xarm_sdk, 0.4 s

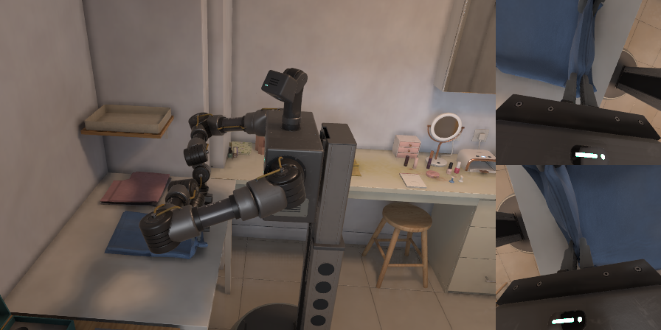R 401 -86 90, 9 26 -96, 99 6 11, 7. L 382 37 103, 3 -34 -94, -100 -7 -1, 9. Base. Camera 152 1264 1062, 3 -89 -46, -100 -5 3
right.set_servo_cartesian([400.6, -85.8, 90.1, 173.7, -14.9, 95.0])
right.set_gripper_position(54)
left.set_servo_cartesian([381.9, 37.1, 103.1, -179.4, -19.9, -86.0])
left.set_gripper_position(68)
base.move(0.0, 0.0, 0.0)

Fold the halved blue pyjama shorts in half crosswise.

right.set_servo_cartesian([445.3, -82.7, 126.2, 174.5, -14.9, 94.9])
right.set_gripper_position(34)
left.set_servo_cartesian([430.7, 40.4, 141.9, -178.1, -19.8, -86.5])
left.set_gripper_position(34)
base.move(-0.2, 0.0, 0.0)
